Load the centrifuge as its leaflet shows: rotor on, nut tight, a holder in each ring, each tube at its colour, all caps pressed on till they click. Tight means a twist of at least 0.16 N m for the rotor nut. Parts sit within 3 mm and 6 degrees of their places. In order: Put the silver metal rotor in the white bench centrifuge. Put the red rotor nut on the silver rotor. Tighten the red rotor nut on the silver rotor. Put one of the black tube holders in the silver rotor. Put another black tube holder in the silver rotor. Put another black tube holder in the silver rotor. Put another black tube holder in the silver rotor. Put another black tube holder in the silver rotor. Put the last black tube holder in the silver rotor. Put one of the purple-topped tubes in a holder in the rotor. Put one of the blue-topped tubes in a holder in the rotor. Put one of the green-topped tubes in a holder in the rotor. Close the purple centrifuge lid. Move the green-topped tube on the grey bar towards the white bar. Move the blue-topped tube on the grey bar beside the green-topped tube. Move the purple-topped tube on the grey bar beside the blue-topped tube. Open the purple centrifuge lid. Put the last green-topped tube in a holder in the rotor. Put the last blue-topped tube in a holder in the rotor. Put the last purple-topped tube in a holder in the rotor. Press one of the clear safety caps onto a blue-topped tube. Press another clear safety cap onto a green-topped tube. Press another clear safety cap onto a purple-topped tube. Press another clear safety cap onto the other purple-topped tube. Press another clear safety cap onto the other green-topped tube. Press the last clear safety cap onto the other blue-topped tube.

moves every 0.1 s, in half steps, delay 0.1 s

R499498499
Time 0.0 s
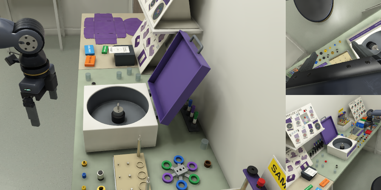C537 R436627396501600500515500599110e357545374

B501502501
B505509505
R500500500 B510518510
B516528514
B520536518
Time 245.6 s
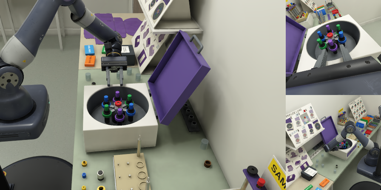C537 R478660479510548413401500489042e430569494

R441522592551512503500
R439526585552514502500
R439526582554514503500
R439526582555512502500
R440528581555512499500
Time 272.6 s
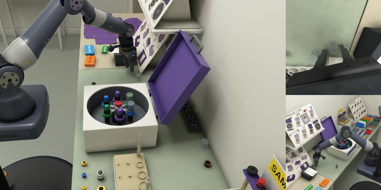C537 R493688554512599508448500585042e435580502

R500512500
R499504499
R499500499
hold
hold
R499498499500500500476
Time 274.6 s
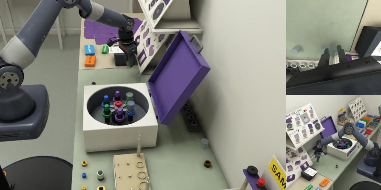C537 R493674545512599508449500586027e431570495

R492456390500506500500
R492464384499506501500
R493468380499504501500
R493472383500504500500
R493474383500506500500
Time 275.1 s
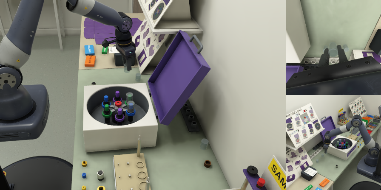C537 R491662515512599507453499588027e423556476

R493474383497506500500
R492474384497506500500
R493474383500506500500
R493474383500506500500
R493474383499506501500
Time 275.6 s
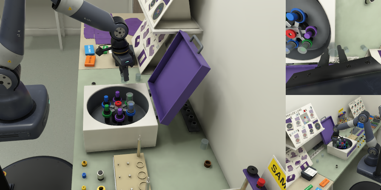C537 R490655482513599507458499591027e414549461

R493474383
R493476383500504500500
R493482386499504499500
R496498404497504500500
R498514422
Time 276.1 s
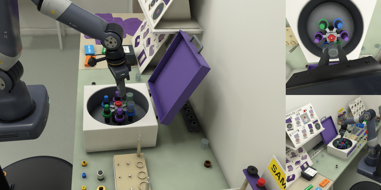C537 R487649450513599506462499592027e408546451

R499524453
R499524483
R500516497
hold
R499500499
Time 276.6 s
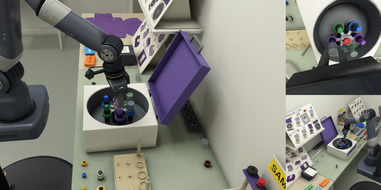C537 R487654439513599505463500593027e411547447

hold
hold
R503500500
R504502498
R501506499
R500508500
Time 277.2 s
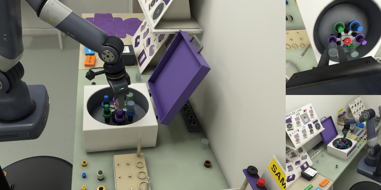C537 R488654439513599505463500593027e411547447

R500510500
R500510500
R499510499
R499510499
R499512499
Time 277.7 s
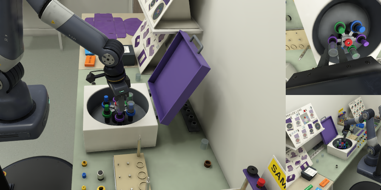C537 R488657439513599505463500593027e413548447

R500510500
R500510500
R497510500
R497510500
R500510500
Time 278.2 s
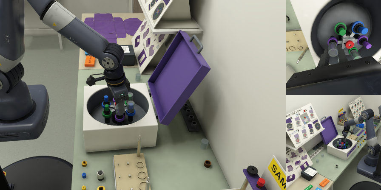C537 R488660439513599505463500593027e415549446

R499510499
R497510500
R497508500
R499508499
R499508499
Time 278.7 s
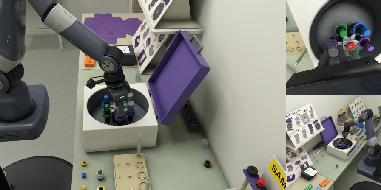C537 R488663439513599505463500593027e417549446

R499510499
R499514499
R499518499
R497522500
R500498500500500500500
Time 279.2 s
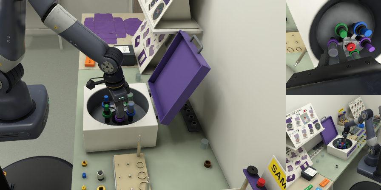C537 R488664439514599505463500593027e417550446

hold
hold
R499500499
hold
hold
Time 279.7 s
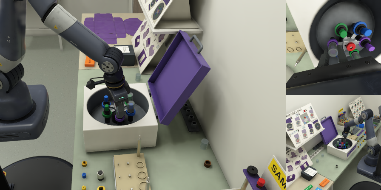C537 R488664439514599505463500593027e417550446

hold
R499500499500500500510
R497500500500500500508
hold
hold
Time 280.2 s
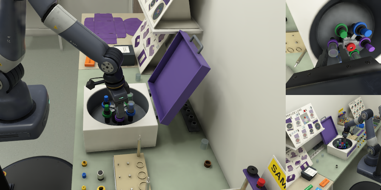C537 R487664439513599505463500593035e417549446

hold
hold
hold
hold
R500500500
hold
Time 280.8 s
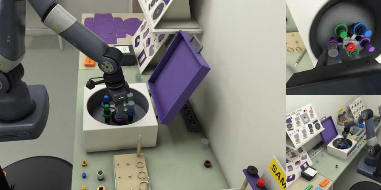C537 R487664439514599505463500593035e417549446

hold
R497484500
R494464497500500500507
R491436498
R489414501501502499500
R489418517
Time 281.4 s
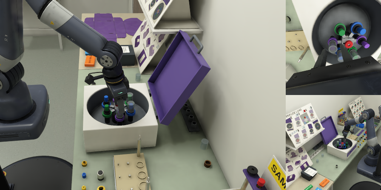C537 R487656439514599505463500593042e411547447

R496438540501500499500
R506478568501498499500
R513508593503500497500
R518530605501500496500
R521538611501500496500
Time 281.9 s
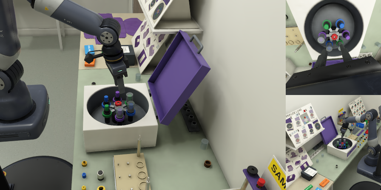C537 R487644453516599507463500593042e404545451

R519542610503500497500
R519542612504500496500
R521542611503500494500
R519540610503500494500
R521540611504500496500
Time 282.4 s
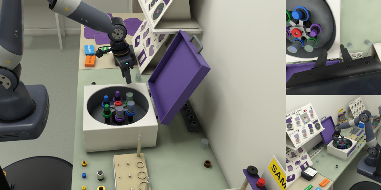C537 R493655484519598507463500593042e414549461

R521542611504500496500
R521542611503500494500
R518540611
R519540610503500497500
R521540608504500496500
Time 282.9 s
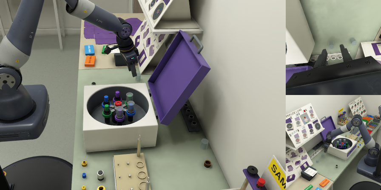C537 R498667515523597509464500593042e426558477

R520540594
R516538574
R512532546500498497500
R508522521
R503510506501500499500
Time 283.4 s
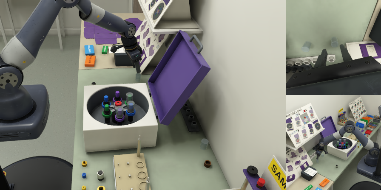C537 R503678538525596510463500593042e433571492

R500502500
hold
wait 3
R498496496
hold
hold
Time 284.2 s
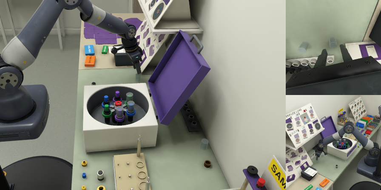C537 R504679539526596510463500593042e434572493

R500498497
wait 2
R499504499
R500512500
R503524500
R507534501
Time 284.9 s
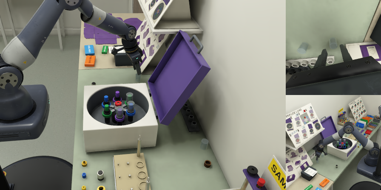C537 R504681539526596510463500593042e435572493

R509536502
R507532501
R506522500
R503514500
hold
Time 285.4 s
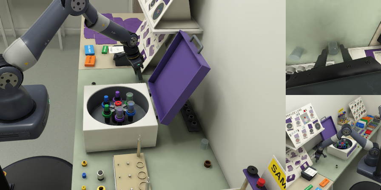C537 R506690540526596510463500593042e439578496

hold
hold
R497498497500500500476
hold
hold
R500498497
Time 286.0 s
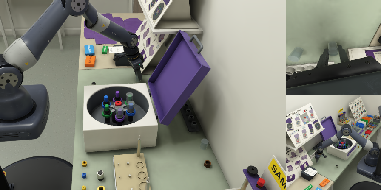C537 R506690540526596510463500593028e439579496

hold
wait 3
R497482497
R498462493
R493434478500502500500
R488414457500504500500
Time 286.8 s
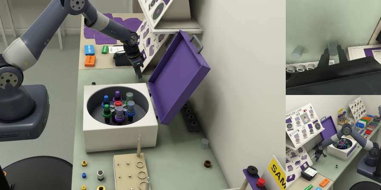C537 R506687540526596510463500593027e438577495

R478414432501506501500
R472424412501506501500
R470438399500506500500
R470450391497508500500
R468460387499508501500
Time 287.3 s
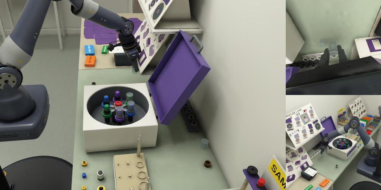C537 R501666520526596510468499595027e426559480

R466464385500508500500
R466466385500508500500
R465466384499508501500
R466466385499508501500
R470468391500506500500
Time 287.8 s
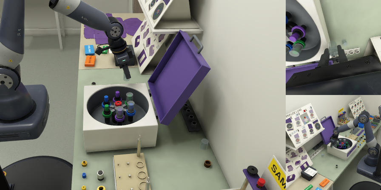C537 R491656489527596508475499597027e412548463

R472476404500506500500
R477488422
R485502451
R495514476
R500512492
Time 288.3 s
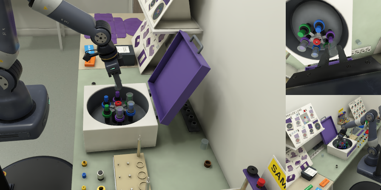C537 R484651466527596507479499598027e401544454

hold
hold
R500498500500502500500
hold
R499500501
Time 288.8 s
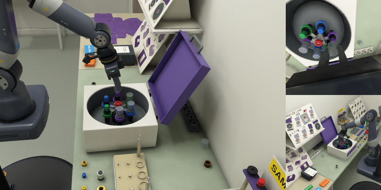C537 R485653465527596506480499598027e402544454

R499502504
R499504504
R499508501
R499510499
R499510499
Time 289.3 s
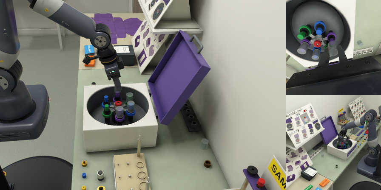C537 R484654466527596506480499598027e403545455

R499510499
R499510499
R500510500
R500510500
R499510499
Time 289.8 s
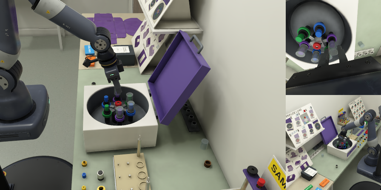C537 R484657466527596506480499598027e405545455

R499510499
R499512499
R500512500
R499510499
R499508499
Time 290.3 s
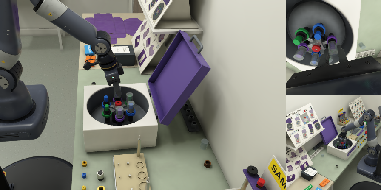C537 R484660466527596506480499598027e407546455

R497510500
R497510500
R499508499
R499508499
R499508499
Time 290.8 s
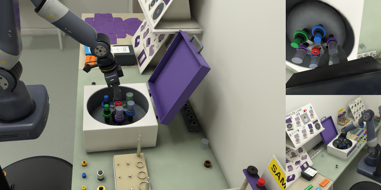C537 R484663466527596506480499598027e409546455

R499512499
R499516499
R499520499
R499522499
R500500500
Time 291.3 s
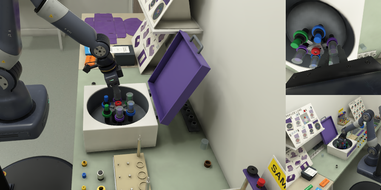C537 R484663466528596506480500598027e409546455

hold
hold
hold
hold
hold
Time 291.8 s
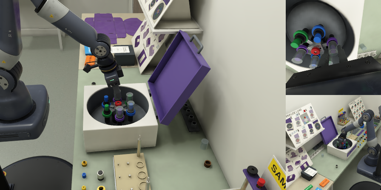C537 R484663466527596506480500598027e409546455

hold
R499500499500500500510
R499500499500500500508
hold
hold
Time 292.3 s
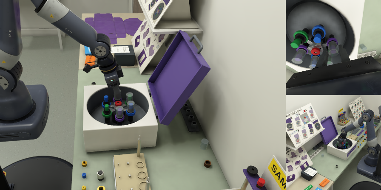C537 R484663466527596506480500598035e409546456

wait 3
R499500499
hold
R500500500
hold
hold
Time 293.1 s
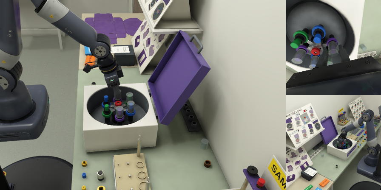C537 R484663466527596506480500598035e409546455

R494484497
R490464496499500499507
R490434491
R498412485
R520418475
R547444467
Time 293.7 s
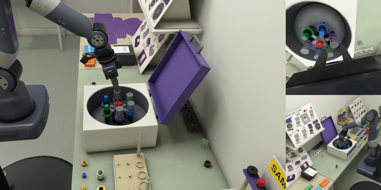C537 R483650464528596505480500598042e398544454

R574476451
R589500438500498500500
R587514420501492496500
R571518405502486491500
R560518395505480486500
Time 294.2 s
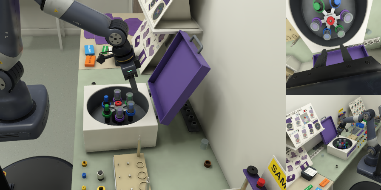C537 R502644449528596507477500597042e411547450

R553520391505476483500
R547522392506474481500
R545522392508472480500
R546522393509472481500
R553520397508472483500
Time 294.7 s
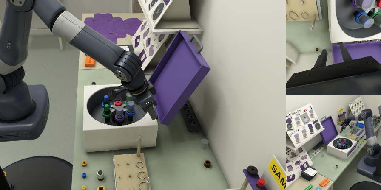C537 R516650420539590520456499590042e425555435

R565522411508474485500
R576520434506480487500
R584516476505486491500
R586512519504492493500
R589522551501496496500
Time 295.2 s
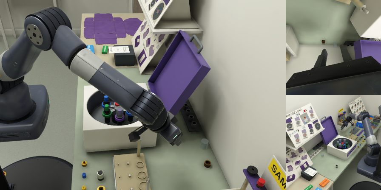C537 R535656400543583535437499578042e442574418

R588536567
R581556568
R572570560
R560574550
R547568540
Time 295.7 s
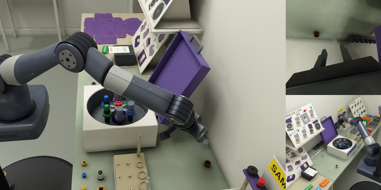C537 R558669415543582537436500577042e458594423

R531550528
R516528515
R505512507
hold
hold
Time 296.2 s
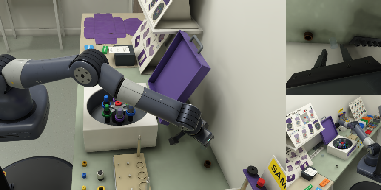C537 R566681422544582537436500577042e464606426

hold
R500498500
R501500501
R503504506
R509512511
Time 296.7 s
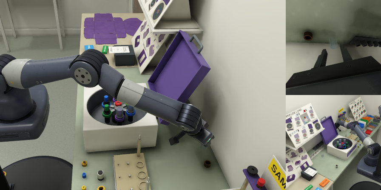C537 R567681422544582537436500577042e464607426

R516522515
R519528518
R516528518
R512522514
R507514507
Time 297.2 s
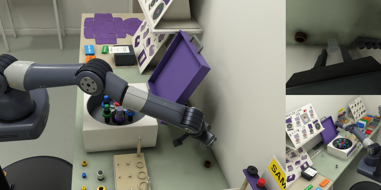C537 R571688426544582537436500577042e467616428

R503508503
hold
hold
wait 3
R499496501
hold
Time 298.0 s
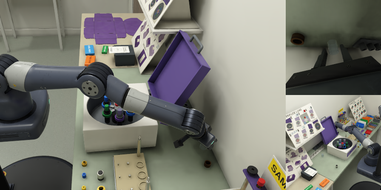C537 R572690427544582537436500577042e467619428

hold
R497498500
hold
R497498500500500500476
hold
hold
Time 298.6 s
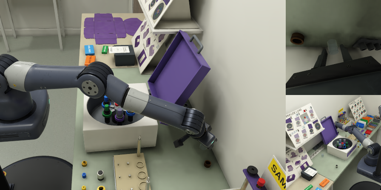C537 R572689427544582537436500577039e467619428

hold
hold
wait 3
R494490486
R487478469
R469458448
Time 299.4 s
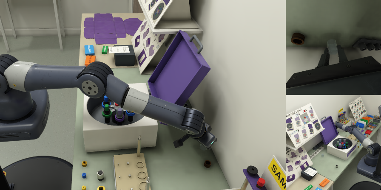C537 R572689426544582537436500577027e467619428

R450440436
R429426441
R413424456
R400426476
R393428492
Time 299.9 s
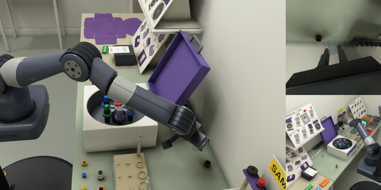C537 R557673412545582536436500577027e457595421

R391430506
R390434516
R388438522501502501500
R391440528501506501500
R391440530500510503500
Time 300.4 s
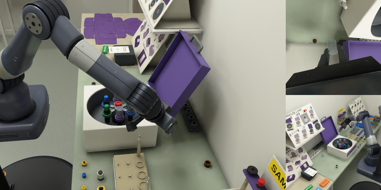C537 R528655413545582536437500578027e435565425

R391442530499512501500
R393446535500512500500
R393450540501514501500
R395460550500514503500
R399472560500514503500
